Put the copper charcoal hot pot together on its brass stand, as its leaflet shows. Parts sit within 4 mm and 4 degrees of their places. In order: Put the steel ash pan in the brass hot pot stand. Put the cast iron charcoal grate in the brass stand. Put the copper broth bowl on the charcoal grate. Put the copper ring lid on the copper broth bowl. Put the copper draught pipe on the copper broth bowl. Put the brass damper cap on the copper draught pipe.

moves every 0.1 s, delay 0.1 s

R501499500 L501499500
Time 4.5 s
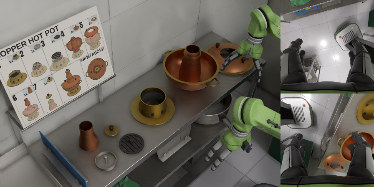C546 R608745522488599494408491537126t518426647i518574647m482574647r482426647e684710504 L580756427495599510587499548126t518574647i518426647m482426647r482574647e655721410

hold
Re500499500 Le498506500
hold
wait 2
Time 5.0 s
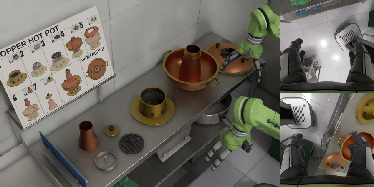C546 R608745522488599494408491537126t518426647i518574647m482574647r482426647e684710504 L580756427495599510587499549126t518574647i518426647m482426647r482574647e654722410

hold
B502501498
B509507489
B520517476
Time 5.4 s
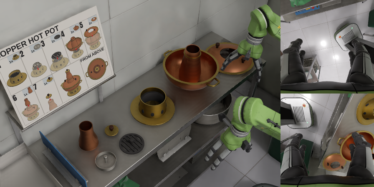C546 R608745523488599494408491538126t518426647i518574647m482574647r482426647e684710504 L580756427495599510588500548126t518574647i518426647m482426647r482574647e654722410

B531526462
R493502497 B540532452
B546536447
B548537445
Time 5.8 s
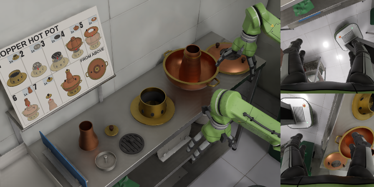C546 R600745527487599496413490548126t518426647i518574647m482574647r482426647e675710500 L562756436496599510593500538126t518574647i518426647m482426647r482574647e636722410

L500500501 B545534447
B538529454
B528523466
B516514479
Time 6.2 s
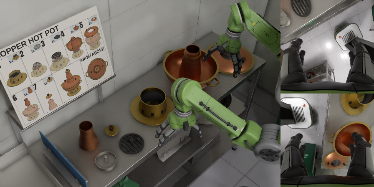C546 R589746534487599498421491560126t518426647i518574647m482574647r482426647e661710497 L537757449499599510597499524126t518574647i518426647m482426647r482574647e608722413

hold
hold
hold
hold
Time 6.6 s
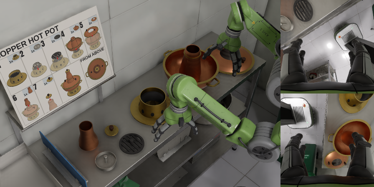C546 R590745535487599498422491562126t518426647i518574647m482574647r482426647e658710496 L536756452498599511598499521126t518574647i518426647m482426647r482574647e602722414

hold
hold
hold
hold
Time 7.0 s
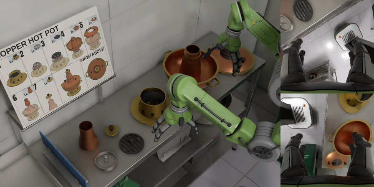C546 R589745535487599498422491562126t518426647i518574647m482574647r482426647e657710496 L535756452499599510598499521126t518574647i518426647m482426647r482574647e602722415

hold
hold
R499497505503493500500t500502500i500499500m500499500r500501500 L493500500500507502500t500498500i500502500m500502500r500498500
R494495512507486500500t500507500i500493500m500493500r500507500e492503505 L483503500499515504500t500493500i500507500m500507500r500493500e494500503
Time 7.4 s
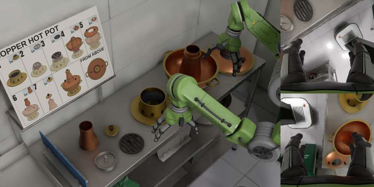C546 R589745535487599498422490561126t518426647i518574647m482574647r482426647e657710496 L536756452498599511598500520126t518574647i518426647m482426647r482574647e602722415

R491493519511480500500t500512500i500488500m500488500r500512500e489506507 L474504500499523506500t500488500i500512500m500512500r500488500e486501506
R489492522513475500500t500511500i500489500m500489500r500511500e490504506 L469505500499528508500t500489500i500511500m500511500r500489500e491501504
R489490523514473499500t500508499i500490499m500490499r500510499 L466504500498530509500t500492500i500511500m500511500r500489500
R490489523515473499500t500506500i500496500m500496500r500504500 L467503500497530509500t500494500i500511500m500511500r500489500
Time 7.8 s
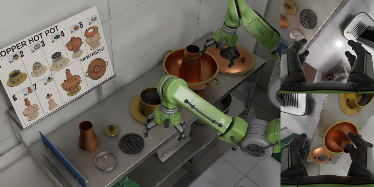C546 R585742544486598510407483531106t518439647i518561647m482561647r482439647e654711498 L524758452493599510599509485106t518561647i518439647m482439647r482561647e596722417

R492491523515473500500t500504500i500496500m500496500r500504500 L468504499497530509500t500495500i500511500m500511500r500489500
R491490524515472500500t500503502i500487501m500487501r500513501 L468504499497530510500t500495500i500511500m500511500r500489500
R491490524515473500500t500496500i500499500m500499500r500501500 L467504499496530510500t500493500i500511500m500511500r500489500
R490490524514473500500t500500499i500499500m500499500r500501500 L467504500495530509500t500492500i500511500m500511500r500489500
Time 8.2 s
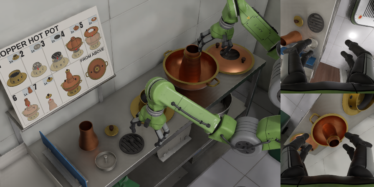C546 R580738555480595524402482488091t518444648i518551647m482551647r482449647e651711500 L509760452485598511581518445086t518554647i518452647m482452647r482548647e589722419

R490491524514473500500t500501499i500505499m500505499r500495499 L467505500494530509500t500491500i500512500m500512500r500488500
R491491524515473500500 L467504500494530510500t500491500i500512500m500512500r500488500
R492491524515473501500 L467504499493530510500t500491500i500512500m500512500r500488500
R492491523514474501500 L468504499493529509500t500492500i500512500m500512500r500488500
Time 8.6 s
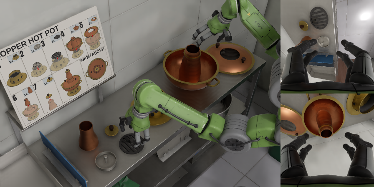C546 R576734565469589533415490448095t518444647i518555647m482555647r482445647e650712502 L494762452477597510547520414061t518543647i518466647m482466647r482534647e581721421

R493492520512478500500 L468504500492529509500t500489500i500513500m500513500r500487500
R495494515509483500500e501497504 L467504500492529510500t500488500i500506500m500506500r500494500
R498496508505491500500e502496502 L467505499491529510500t500487500i500506500m500506500r500494500
Re502499500 L468504499491528509500t500490499i500502499m500502499r500498499
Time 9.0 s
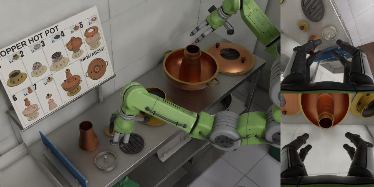C546 R572732573459584535434499425096t518444647i518556647m482556646r482444646e650712504 L480764452470595510505512401035t518529647i518478647m482478647r482522647e572720423

L474503500492523508500t500492497i500515495m500515495r500485495
L481502500494517506500t500498500i500501500m500501500r500499500
L491501499496510504500t500496500i500505499m500505499r500495499
Lt500487496i500514494m500514494r500486494
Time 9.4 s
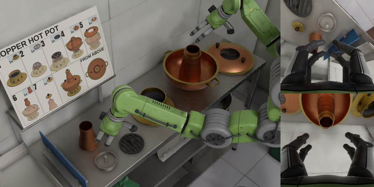C546 R572731573459584535435500424096t518444647i518556647m482556646r482444646e650711504 L469766452465593510474501404020t518521646i518485645m482485645r482515645e566718424

L501499500t500499500i500496501m500496501r500504501
hold
Lt500506503
hold
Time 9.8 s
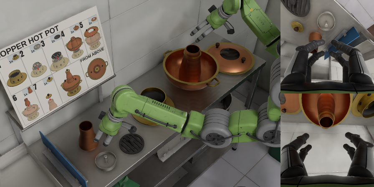C546 R572731573459584535434500424096t518444647i518556647m482556646r482444646e650711504 L469766452464593510472500404018t518518646i518484646m482484646r482516646e565718424

hold
L502499499
hold
hold
hold
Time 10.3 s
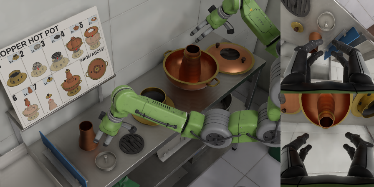C546 R572731573459584535434500424096t518444647i518556647m482556646r482444646e650711504 L469766452464593510472500404022t518519647i518481646m482481646r482519646e566718424

R501502500 L501501500
R501508500e499509501 L501507500e499508501
R501515499e499518501 L501516500e499517500
R501523499e499525501 L502523500e499525501
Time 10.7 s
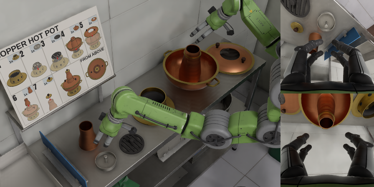C546 R572734573459584535434500424096t518444647i518556647m482556646r482444646e650713504 L469768452464593510472500404022t518519647i518481646m482481646r482519646e566719424

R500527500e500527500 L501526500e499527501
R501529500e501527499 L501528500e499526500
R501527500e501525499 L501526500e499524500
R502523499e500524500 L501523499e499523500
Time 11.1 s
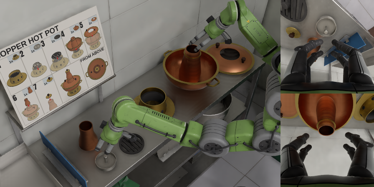C546 R572746573459584535435500424096t518444647i518556647m482556646r482444646e650724504 L469780452464593510472500404022t518519647i518481646m482481646r482519646e566730424

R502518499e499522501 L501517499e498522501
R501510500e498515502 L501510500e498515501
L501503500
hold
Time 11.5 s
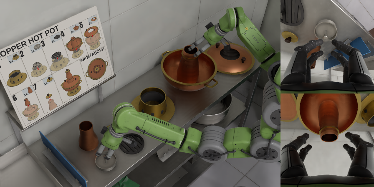C546 R572752573459584535434500424096t518444647i518556647m482556646r482444646e650732504 L469787452464593510472500404022t518519647i518481646m482481646r482519646e566739424

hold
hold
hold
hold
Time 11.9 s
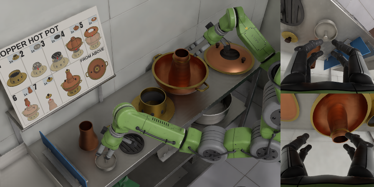C546 R572752573459584535434500424096t518444647i518556647m482556646r482444646e650732505 L469787452464593510472500404022t518519647i518481646m482481646r482519646e566739424

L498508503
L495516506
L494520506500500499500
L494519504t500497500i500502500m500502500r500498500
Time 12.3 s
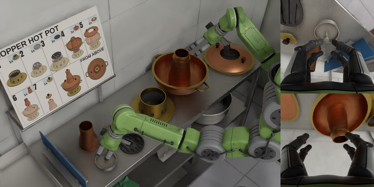C546 R572752573459584535434500424096t518444647i518556647m482556646r482444646e650732505 L468791454464593510472500404022t518519647i518481646m482481646r482519646e565740425

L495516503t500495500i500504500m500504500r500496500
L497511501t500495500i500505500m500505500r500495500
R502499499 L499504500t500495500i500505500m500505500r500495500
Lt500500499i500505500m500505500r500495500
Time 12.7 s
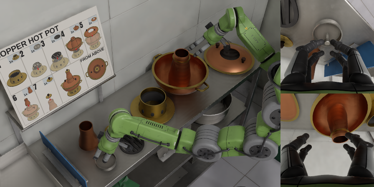C546 R572752573459584535434500424096t518444647i518556646m482556646r482444646e650732505 L465798455465593510472500404014t518514647i518485647m482485646r482515646e562740426

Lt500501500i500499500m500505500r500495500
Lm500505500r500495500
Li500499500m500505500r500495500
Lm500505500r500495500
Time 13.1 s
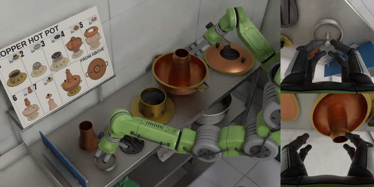C546 R572752573459584535434500424096t518444647i518556647m482556646r482444646e650732504 L465798455465593510472500404015t518515647i518484647m482491647r482509647e562740426

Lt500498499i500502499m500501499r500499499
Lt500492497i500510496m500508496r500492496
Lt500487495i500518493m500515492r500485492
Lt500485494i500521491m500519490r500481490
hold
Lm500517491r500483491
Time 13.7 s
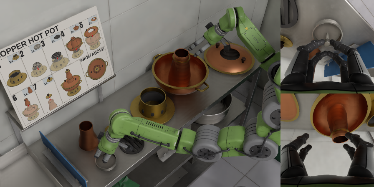C546 R572752573459584535434500424096t518444647i518556647m482556646r482444646e650732504 L465798455465593510472500404010t518513646i518487646m482495645r482505645e562740426

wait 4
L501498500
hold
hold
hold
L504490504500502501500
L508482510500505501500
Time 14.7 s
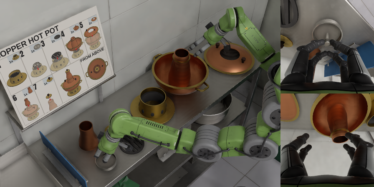C546 R572752573459584535434500424096t518444647i518556647m482556646r482444646e650732504 L466797455465593510472500404010t518513646i518487646m482495645r482505645e562740426

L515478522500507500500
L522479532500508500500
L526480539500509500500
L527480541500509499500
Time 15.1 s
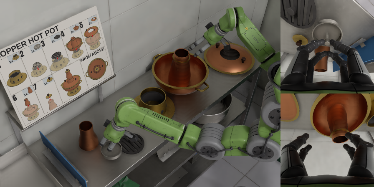C546 R572752573459584535434500424096t518444647i518556647m482556646r482444646e650732504 L472789465465593514462500407010t518513646i518487646m482495645r482505645e565739428

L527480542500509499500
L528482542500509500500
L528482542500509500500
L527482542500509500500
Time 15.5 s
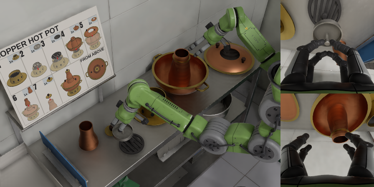C546 R572752573459584535434500424096t518444647i518556646m482556646r482444646e650732504 L484781483467593518451499413010t518513646i518487646m482495645r482505645e569738433

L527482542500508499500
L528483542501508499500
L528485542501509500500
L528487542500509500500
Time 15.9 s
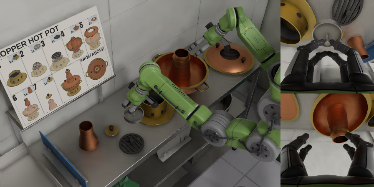C546 R572752573459584535434500424096t518444647i518556647m482556646r482444646e650732504 L495774502470593522441500420010t518513646i518487646m482495645r482505645e571736439

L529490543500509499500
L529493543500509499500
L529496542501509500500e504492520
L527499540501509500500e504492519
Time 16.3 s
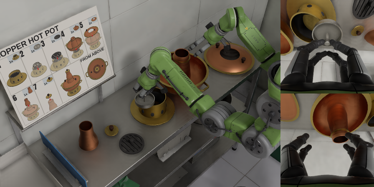C546 R572752574459584535434500425096t518444647i518556647m482556646r482444646e650732504 L507771520473593525431499428010t518513646i518487646m482495645r482505645e573733447

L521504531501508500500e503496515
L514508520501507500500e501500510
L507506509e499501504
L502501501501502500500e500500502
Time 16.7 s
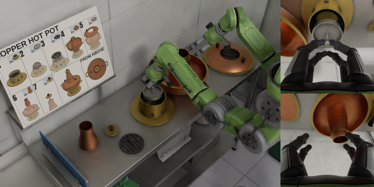C546 R572752574459584535434500424096t518444647i518556647m482556646r482444646e650732504 L515773532476593528423500436010t518512646i518487646m482495645r482505645e575732453

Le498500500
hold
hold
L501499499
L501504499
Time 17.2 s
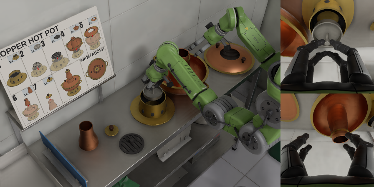C546 R572752573459584535434500424096t518444647i518556647m482556646r482444646e650732504 L515773532476593529423500437010t518512646i518487646m482495645r482505645e575732453

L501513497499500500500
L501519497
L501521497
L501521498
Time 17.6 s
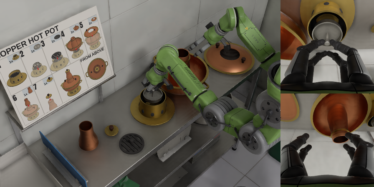C546 R572752574459584535434500424096t518444647i518556647m482556646r482444646e650732504 L515778532476593528423499437010t518512646i518487646m482495645r482505645e575733453

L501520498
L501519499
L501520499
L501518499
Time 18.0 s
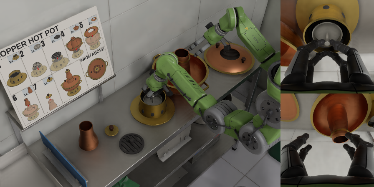C546 R572752574459584535434500424096t518444647i518556647m482556646r482444646e650732504 L515788532476593528423499436010t518512646i518487646m482495645r482505645e576736452

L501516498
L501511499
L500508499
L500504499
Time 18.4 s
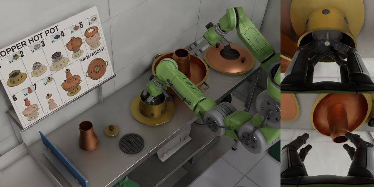C546 R572752574459584535434500424096t518444647i518556647m482556646r482444646e650732504 L515795531476593528423499436010t518512646i518487646m482495645r482505645e576738451

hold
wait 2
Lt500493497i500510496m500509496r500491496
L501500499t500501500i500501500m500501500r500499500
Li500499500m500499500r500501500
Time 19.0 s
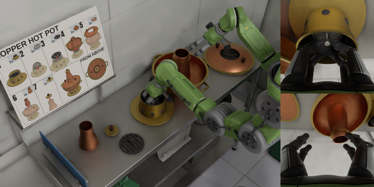C546 R572752574459584535434500424096t518444647i518556646m482556646r482444646e650732504 L515796531476593528423499436012t518513646i518486646m482494646r482506646e576739451

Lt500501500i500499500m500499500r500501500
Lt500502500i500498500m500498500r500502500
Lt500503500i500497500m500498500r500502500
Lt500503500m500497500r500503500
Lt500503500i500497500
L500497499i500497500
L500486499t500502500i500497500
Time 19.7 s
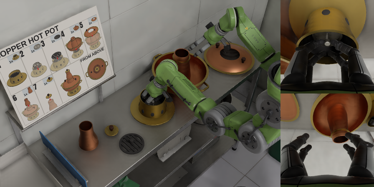C546 R572752574459584535434500424096t518444647i518556647m482556646r482444646e650732504 L515796532476593528423499437017t518517646i518484646m482490646r482510646e576739451

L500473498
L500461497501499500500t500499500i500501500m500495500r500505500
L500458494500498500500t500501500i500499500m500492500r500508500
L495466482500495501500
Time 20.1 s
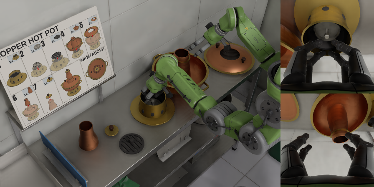C546 R572752574459584535434500424096t518444647i518556647m482556646r482444646e650732504 L515786531476593528423500436022t518518646i518481646m482489646r482511646e576737451

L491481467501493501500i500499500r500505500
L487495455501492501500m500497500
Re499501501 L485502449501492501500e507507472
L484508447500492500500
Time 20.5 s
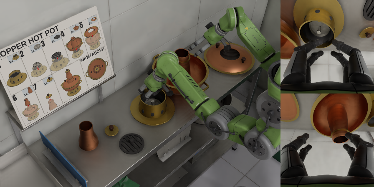C546 R572752574459584535435500424096t518444647i518556647m482556646r482444646e650732504 L512777519472592528429500430023t518519646i518480646m482482646r482519646e578738444

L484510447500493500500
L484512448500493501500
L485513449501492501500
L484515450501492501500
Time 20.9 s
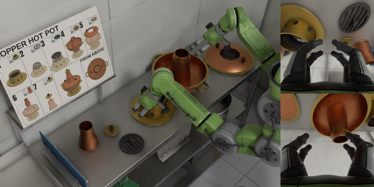C546 R572752573459584535435500424096t518444647i518556646m482556646r482444646e650733505 L505781497469592526437500423023t518519646i518480646m482480646r482519646e581741433

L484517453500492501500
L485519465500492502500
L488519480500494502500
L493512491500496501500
